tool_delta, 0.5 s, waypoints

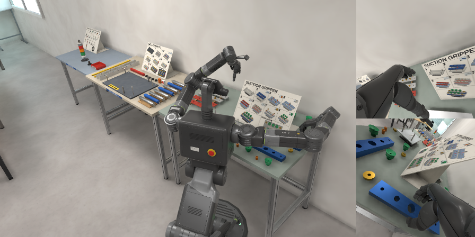R 702 1172 1439, 0 100 0, -67 0 74, 54, tips 15 12 124, 21 81 126, 4 81 125, -12 82 122, -27 84 109. L 299 852 1731, 0 100 0, -42 0 -91, 96, tips 15 12 123, 21 -106 124, 4 -106 125, -13 -107 122, -28 -104 102. Base. Camera 2066, -6 55 83, 99 11 0

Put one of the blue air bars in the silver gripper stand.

R499500523500500500501t500500500i500500500m500500500r500500500 L500500500500500500500
